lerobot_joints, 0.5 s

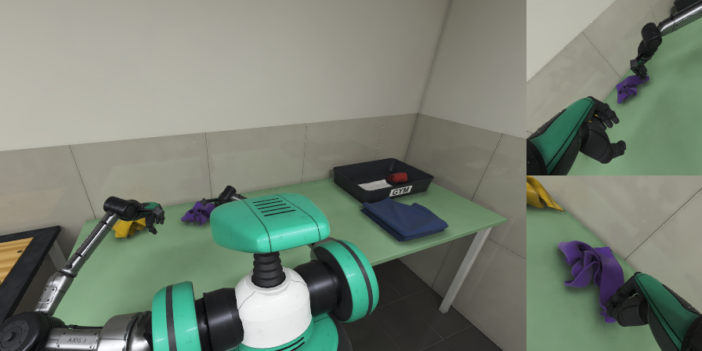R joints 93 6 -70 51 42 -64 43, 757 -5 40, 9 1 -100, 99 6 9, 0, tips 14 40 125, 22 50 125, 5 51 125, -13 47 122, -27 49 110. L joints 88 75 -50 114 85 -67 13, 555 260 195, 16 -7 -98, -89 42 -17, 33, tips 15 -23 124, 21 -71 126, 4 -71 125, -13 -71 121, -27 -73 109. Torso joints 143. Base. Camera -267 153 774, 84 -32 -45, -35 -94 1
{"right_j1.pos": 93.3, "right_j2.pos": 6.1, "right_j3.pos": -69.8, "right_j4.pos": 51.0, "right_j5.pos": 41.7, "right_j6.pos": -64.1, "right_j7.pos": 42.8, "right_grip.pos": 0, "right_thumb_x.pos": 13.6, "right_thumb_y.pos": 39.8, "right_thumb_z.pos": 125.0, "right_index_x.pos": 22.2, "right_index_y.pos": 49.6, "right_index_z.pos": 125.5, "right_middle_x.pos": 4.6, "right_middle_y.pos": 50.7, "right_middle_z.pos": 125.0, "right_ring_x.pos": -12.7, "right_ring_y.pos": 46.9, "right_ring_z.pos": 121.9, "right_little_x.pos": -27.0, "right_little_y.pos": 48.8, "right_little_z.pos": 109.6, "left_j1.pos": 88.3, "left_j2.pos": 74.6, "left_j3.pos": -50.2, "left_j4.pos": 114.0, "left_j5.pos": 84.6, "left_j6.pos": -67.5, "left_j7.pos": 13.4, "left_grip.pos": 34, "left_thumb_x.pos": 15.2, "left_thumb_y.pos": -22.8, "left_thumb_z.pos": 124.4, "left_index_x.pos": 21.0, "left_index_y.pos": -70.6, "left_index_z.pos": 125.8, "left_middle_x.pos": 3.9, "left_middle_y.pos": -70.8, "left_middle_z.pos": 125.1, "left_ring_x.pos": -12.6, "left_ring_y.pos": -70.8, "left_ring_z.pos": 121.3, "left_little_x.pos": -27.4, "left_little_y.pos": -72.7, "left_little_z.pos": 109.3, "t1.pos": 143.0, "forward.pos": 0.0, "left.pos": 0.0, "turn_left.pos": 0.0}

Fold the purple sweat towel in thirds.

{"right_j1.pos": 95.7, "right_j2.pos": 10.9, "right_j3.pos": -67.2, "right_j4.pos": 62.5, "right_j5.pos": 42.7, "right_j6.pos": -72.9, "right_j7.pos": 44.5, "right_grip.pos": 0, "right_thumb_x.pos": 19.6, "right_thumb_y.pos": 77.7, "right_thumb_z.pos": 104.5, "right_index_x.pos": 18.1, "right_index_y.pos": 27.8, "right_index_z.pos": 115.1, "right_middle_x.pos": 5.0, "right_middle_y.pos": 41.4, "right_middle_z.pos": 120.0, "right_ring_x.pos": -12.7, "right_ring_y.pos": 47.1, "right_ring_z.pos": 121.9, "right_little_x.pos": -27.0, "right_little_y.pos": 48.8, "right_little_z.pos": 109.6, "left_j1.pos": 88.3, "left_j2.pos": 74.6, "left_j3.pos": -50.2, "left_j4.pos": 114.0, "left_j5.pos": 84.5, "left_j6.pos": -67.4, "left_j7.pos": 13.4, "left_grip.pos": 34, "left_thumb_x.pos": 15.1, "left_thumb_y.pos": -22.5, "left_thumb_z.pos": 124.2, "left_index_x.pos": 21.0, "left_index_y.pos": -71.2, "left_index_z.pos": 125.2, "left_middle_x.pos": 3.7, "left_middle_y.pos": -71.1, "left_middle_z.pos": 125.2, "left_ring_x.pos": -12.5, "left_ring_y.pos": -70.8, "left_ring_z.pos": 121.2, "left_little_x.pos": -27.4, "left_little_y.pos": -72.5, "left_little_z.pos": 109.3, "t1.pos": 143.2, "forward.pos": 0.0, "left.pos": 0.2, "turn_left.pos": 0.0}
